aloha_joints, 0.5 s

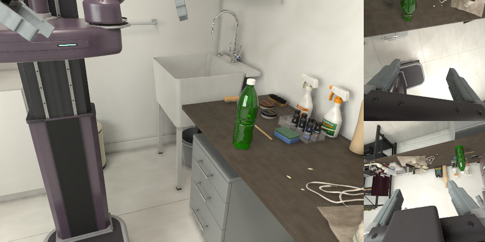R joints -17 -10 27 145 108 43 14, 275 26 1273, 23 74 -63, -97 21 -12, 94. L joints 115 -3 5 140 31 41 110, 29 432 1275, 30 17 -94, 90 -37 22, 94. Torso joints 938. Camera 922 102 1368, -83 31 -45, 34 94 3
[2.011, -0.048, 0.084, 2.442, 0.547, 0.714, 1.916, 1.00, -0.290, -0.172, 0.465, 2.526, 1.889, 0.745, 0.250, 1.00, 0.938]

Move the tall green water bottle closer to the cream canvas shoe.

[2.010, -0.039, 0.071, 2.448, 0.548, 0.711, 1.916, 1.00, -0.290, -0.172, 0.471, 2.521, 1.889, 0.745, 0.250, 1.00, 0.890]
